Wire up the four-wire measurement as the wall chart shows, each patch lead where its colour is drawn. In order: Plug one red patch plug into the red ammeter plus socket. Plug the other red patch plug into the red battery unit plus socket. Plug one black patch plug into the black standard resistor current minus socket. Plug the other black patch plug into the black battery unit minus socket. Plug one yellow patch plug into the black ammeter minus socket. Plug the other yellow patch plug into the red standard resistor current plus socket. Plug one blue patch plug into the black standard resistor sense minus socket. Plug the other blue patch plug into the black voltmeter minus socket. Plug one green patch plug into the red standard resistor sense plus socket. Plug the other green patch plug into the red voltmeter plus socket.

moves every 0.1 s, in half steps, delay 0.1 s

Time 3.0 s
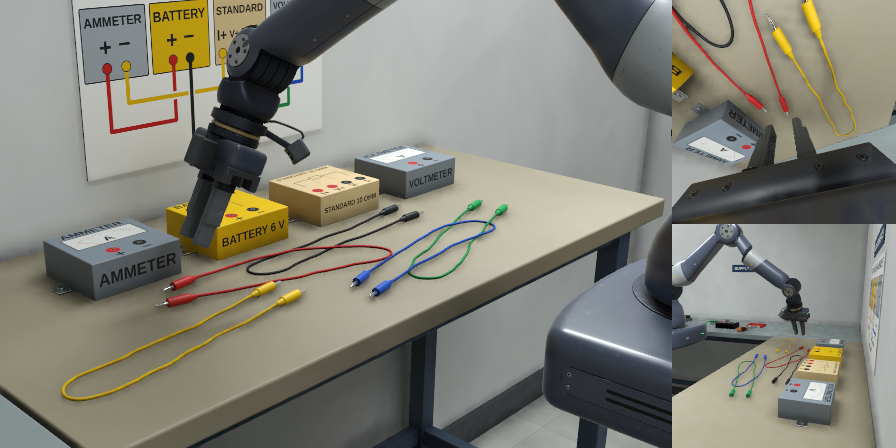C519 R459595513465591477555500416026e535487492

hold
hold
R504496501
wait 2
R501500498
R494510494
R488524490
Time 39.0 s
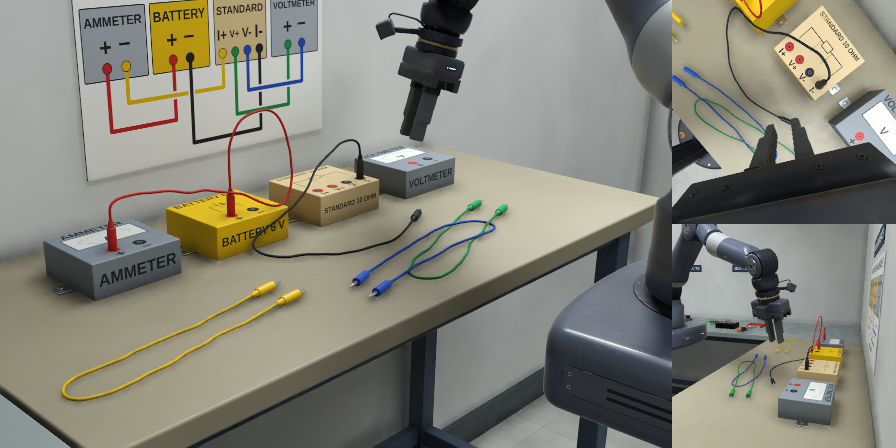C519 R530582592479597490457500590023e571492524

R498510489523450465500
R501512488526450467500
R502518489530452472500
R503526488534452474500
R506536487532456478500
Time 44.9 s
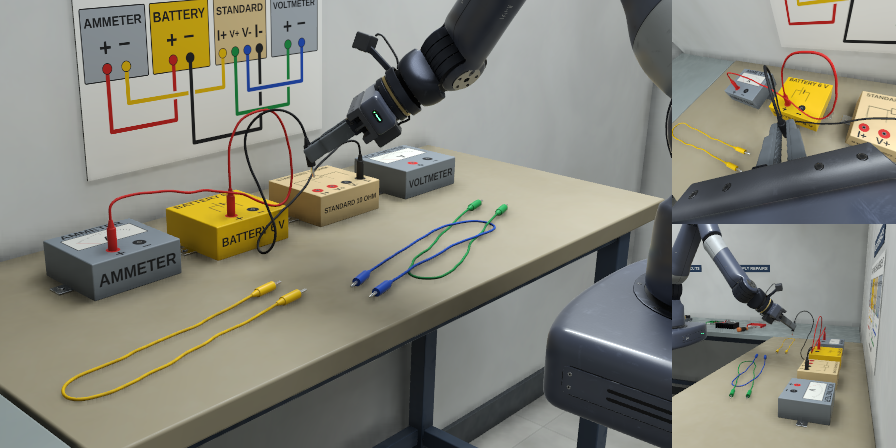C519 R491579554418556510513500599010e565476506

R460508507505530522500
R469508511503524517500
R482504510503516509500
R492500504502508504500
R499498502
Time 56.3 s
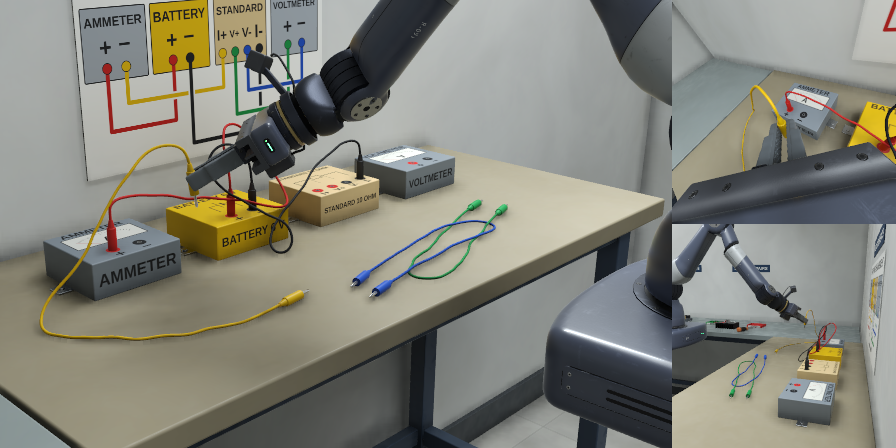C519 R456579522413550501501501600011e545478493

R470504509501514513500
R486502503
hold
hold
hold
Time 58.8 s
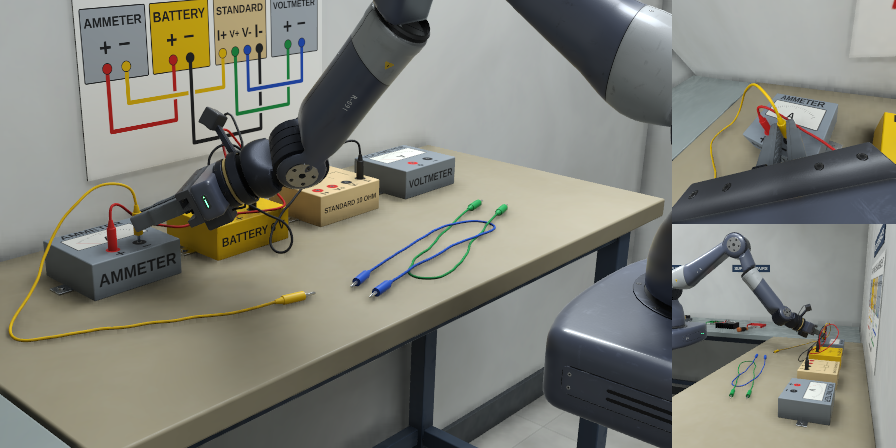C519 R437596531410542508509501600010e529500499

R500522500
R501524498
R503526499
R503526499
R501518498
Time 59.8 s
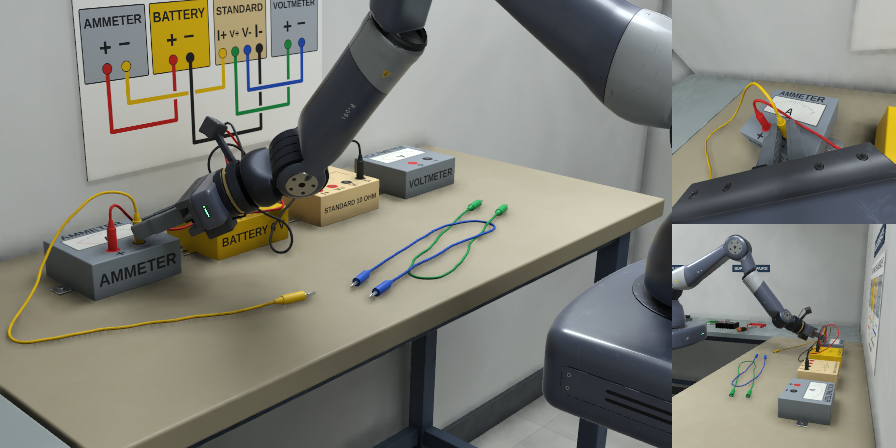C519 R437599531410542508509501600010e528503500

hold
R501494498500500500512
hold
hold
hold
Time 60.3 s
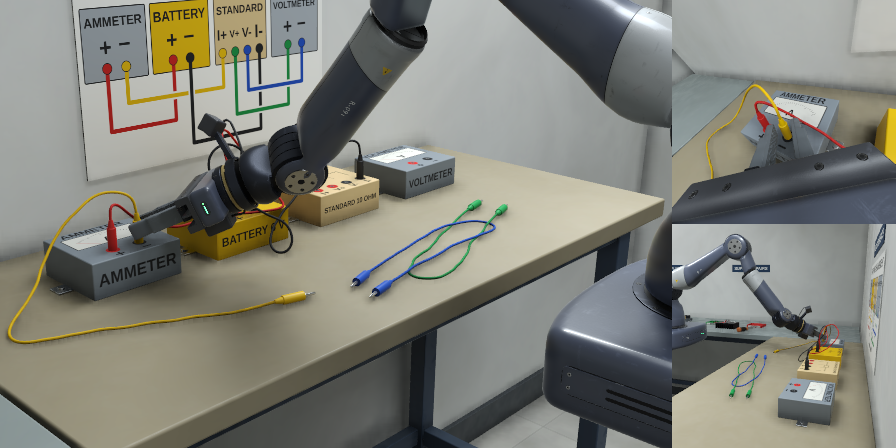C519 R437598531410542508509501600022e528502499

R514496500
R534484499499498497500
R555468496499492487500
R572450492499486476500
R573446491500482467500
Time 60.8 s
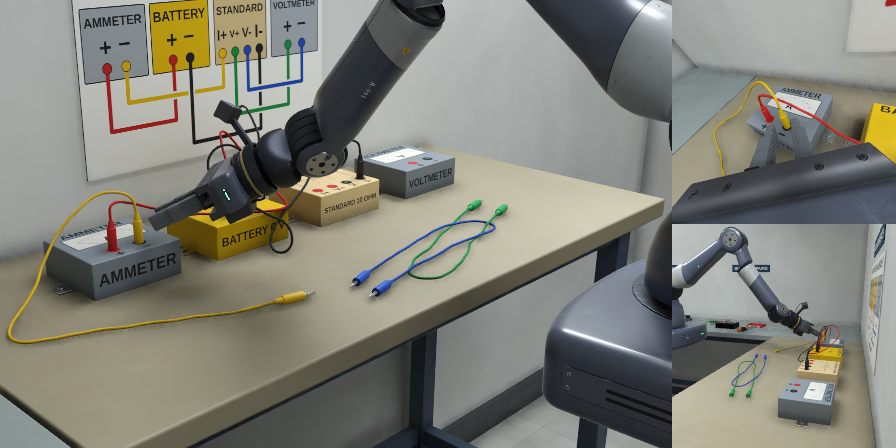C519 R446593530413548504505501600022e533496500

R560454492500480464500
R549462491501480462500
R542472487504478462500
R541480482506474458500
R539488478508472455500
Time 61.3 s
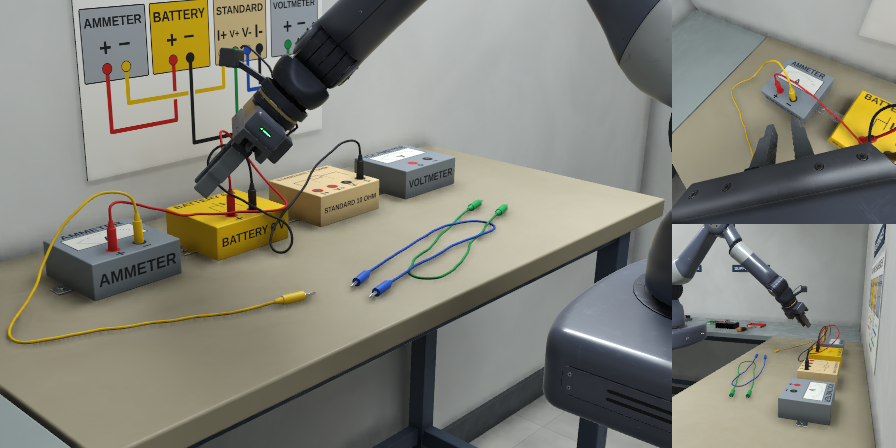C519 R460583527435575490485501599022e545480495

R537494477511470454500
R534498474514470457500
R534500474517470456500
R533504472520468458500
R531508470522468459500
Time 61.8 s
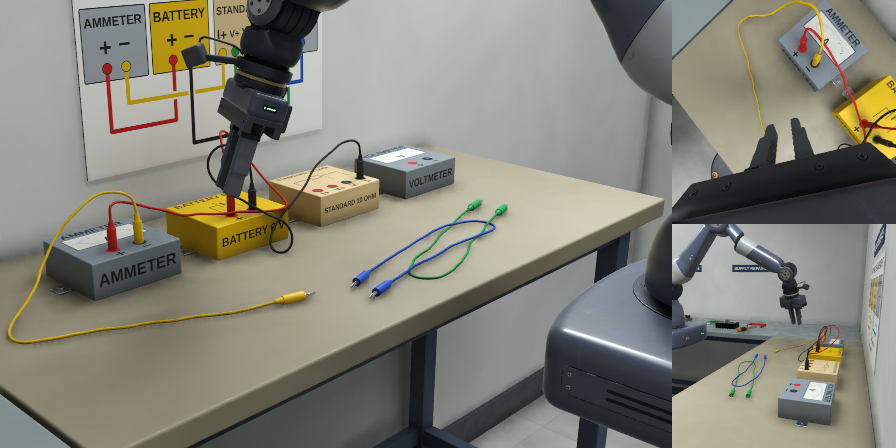C519 R469582520474596488458500591022e543478489

R533510469525468459500
R533514469526468460500
R534522470529468464500
R536530471530468465500
R535540475529472471500
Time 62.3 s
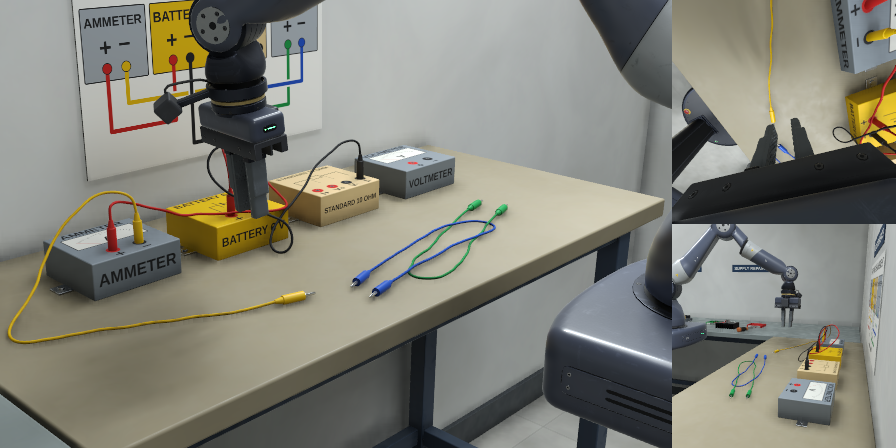C519 R478587512512599511432500574022e536479479

R532548480525478476500
R529546485519482482500
R521536490515488488500
R512520496509494494500
R507506497
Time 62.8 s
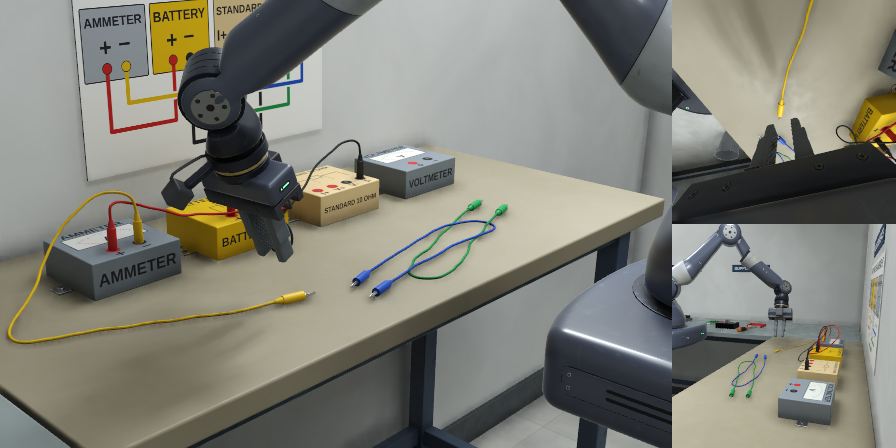C519 R485598507525591533421500561022e529484472

hold
hold
R506506506500514500504
R511518512500528500500
R518532517499544502500
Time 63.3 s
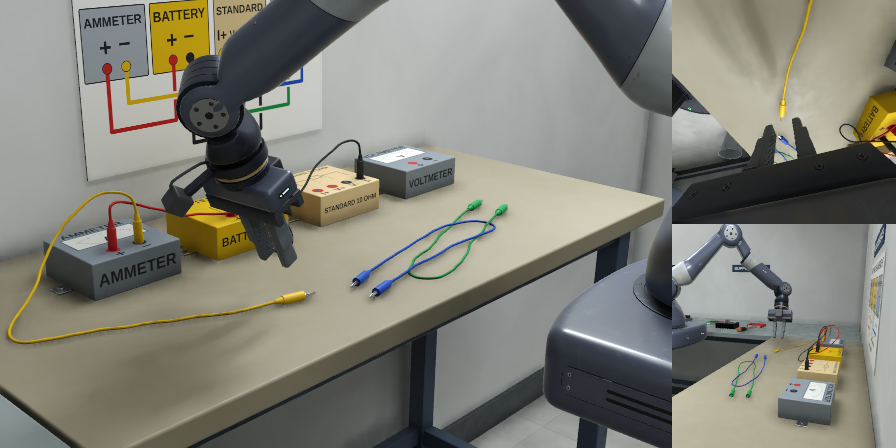C519 R485599508528591532425500566026e527486472

R519540518499552502500
R514544514500538500500
R510544507500520500500
R505534503500508500500
R503526502
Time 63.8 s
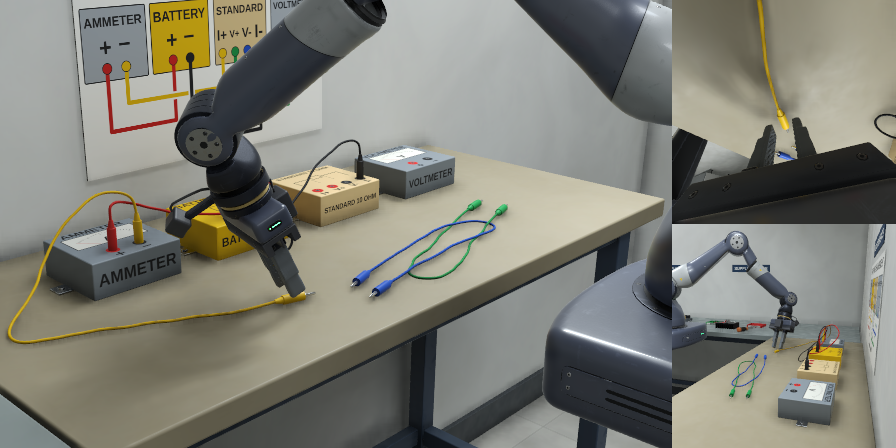C519 R489611511537591521450500586026e523495479

R503514499
R503508499
hold
hold
R500502500499500502474
hold
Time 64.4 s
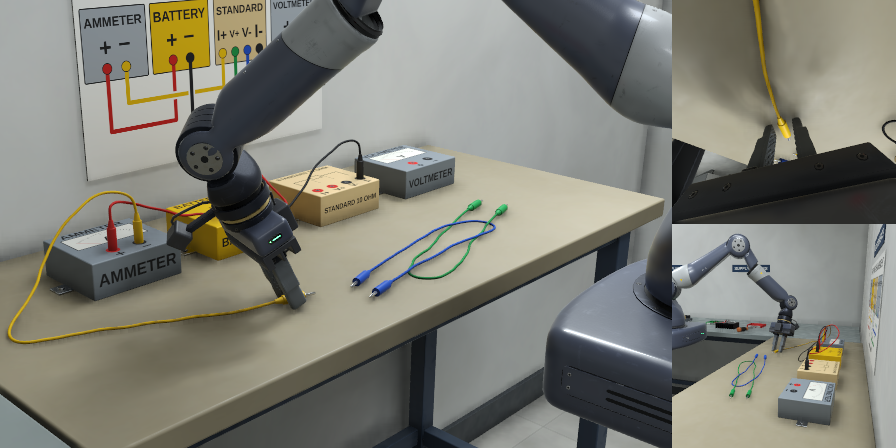C519 R489614511537591521450501587026e521498480

hold
hold
hold
hold
R503490499499502502500
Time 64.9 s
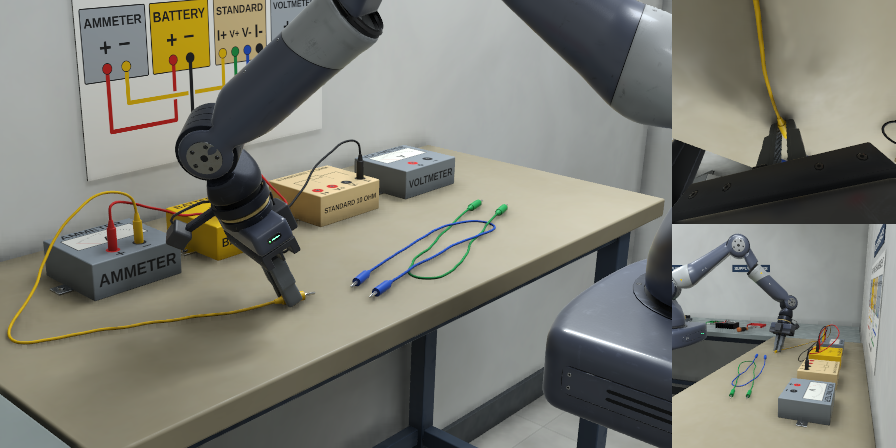C519 R489614511537591521450501587010e521498480

R504468501496504507500
R506438509492510516500
R508418520487518527500
R511414534483524537500
R514422545481526543500
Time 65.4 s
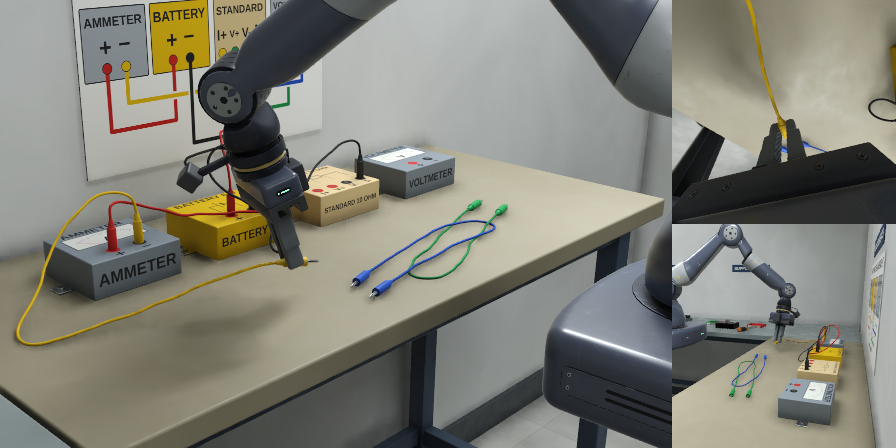C519 R489600514523597510459500591010e530487482

R515434550485526545500
R517444557487528544500
R523456563490528544500
R529464569492528545500
R532470574494528546500
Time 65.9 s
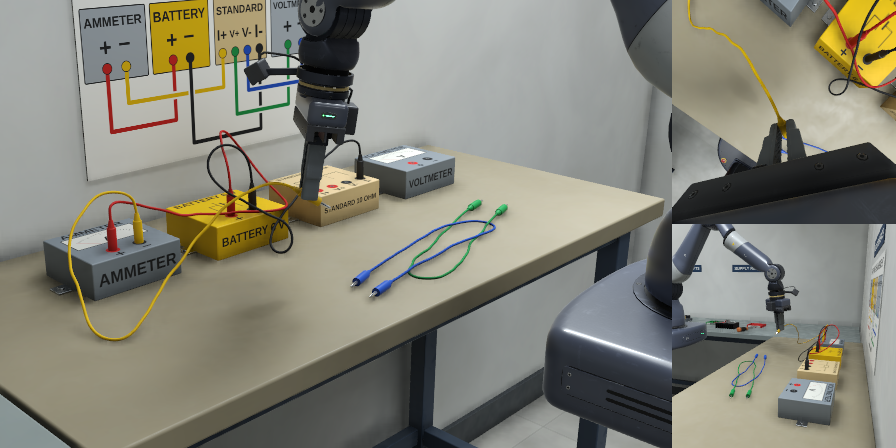C519 R494585530482598497484500599010e551472489

R535476578495528547500
R535482581498528547500
R537486582502530544500
R537490582505530544500
R536492584507530543500
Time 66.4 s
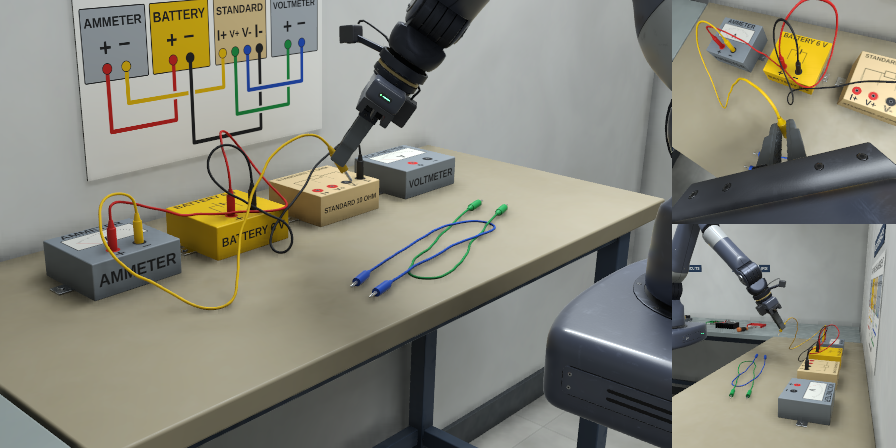C519 R503579552442582506512501599010e566469498

R529494584510530543500
R519496580512530544500
R505500568512530539500
R488504554513528530500
R477506538513524523500
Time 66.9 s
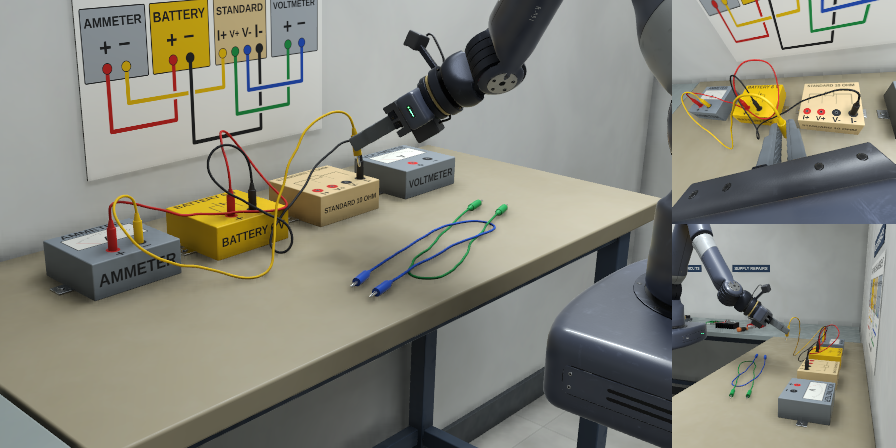C519 R508579573422553532539502592010e572476510

R475508524510518518500
R480506513505512511500
hold
hold
hold
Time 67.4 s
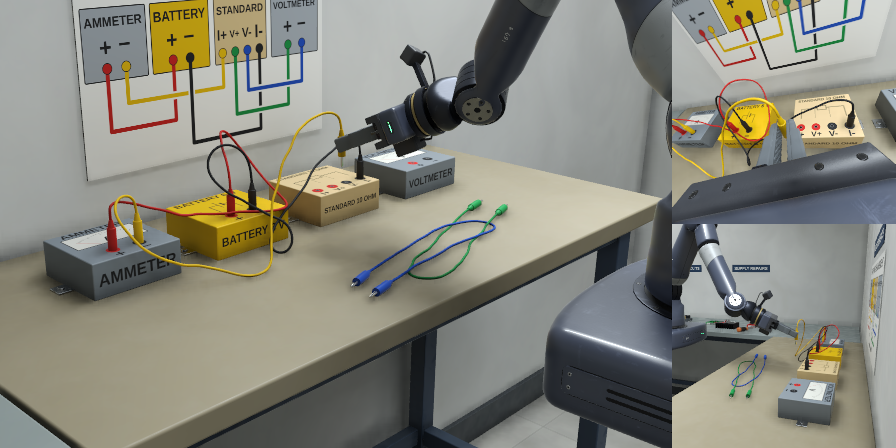C519 R504581578421543544549501587010e567482514

hold
hold
R498498499
R498498499501500503500
R499498497
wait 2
R488508514501500498500
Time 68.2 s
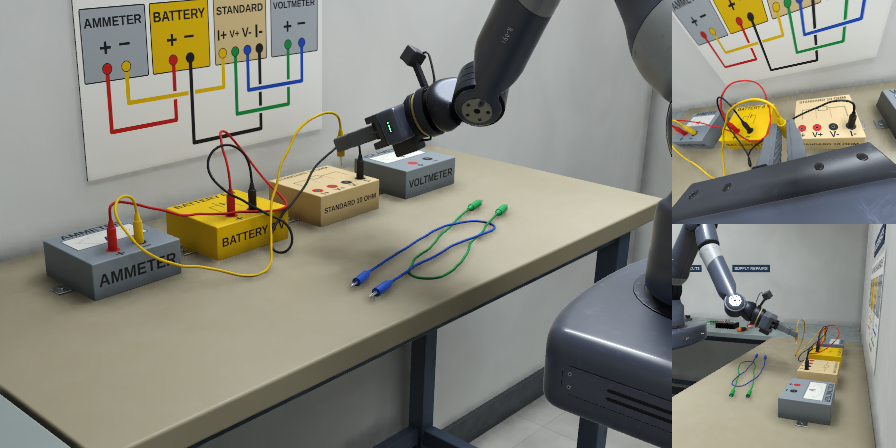C519 R503581578421542544549502587010e567482515

R477518531
R473530537
R475534534
R480532527
R486526522
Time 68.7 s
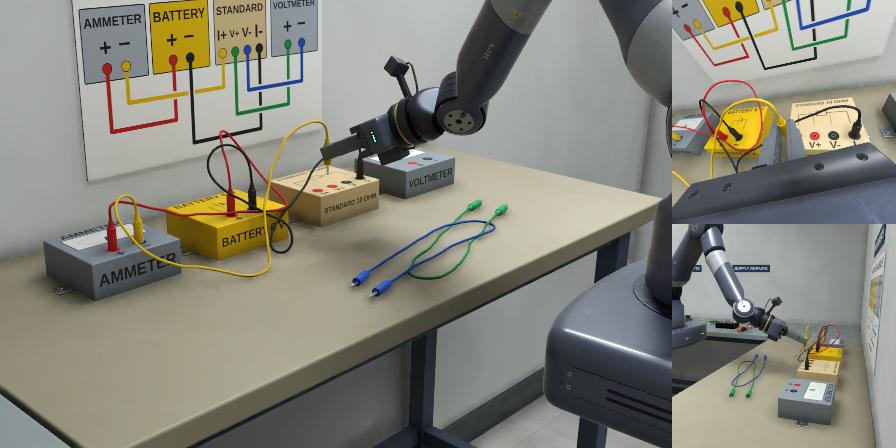C519 R497587585421542544549501587010e563489519

R489518517
R491512513
R496508507
R499508502
R501508498
